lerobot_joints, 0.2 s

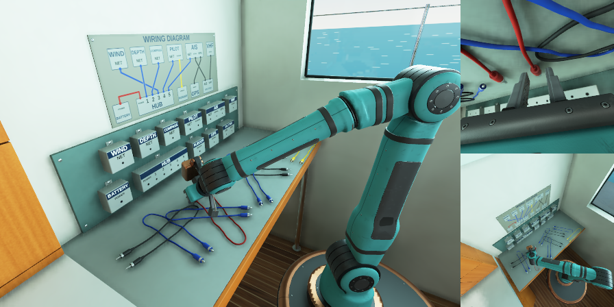R joints -31 -11 128 -52 46 85, 586 173 25, 66 -26 -71, 37 93 0, 28. Camera 107 696 531, 47 -76 -44, -86 -51 -4
{"j1.pos": -31.5, "j2.pos": -10.9, "j3.pos": 127.8, "j4.pos": -52.0, "j5.pos": 45.7, "j6.pos": 85.0, "grip.pos": 25}

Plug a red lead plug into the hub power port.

{"j1.pos": -31.3, "j2.pos": -10.7, "j3.pos": 128.1, "j4.pos": -52.5, "j5.pos": 45.2, "j6.pos": 85.6, "grip.pos": 25}
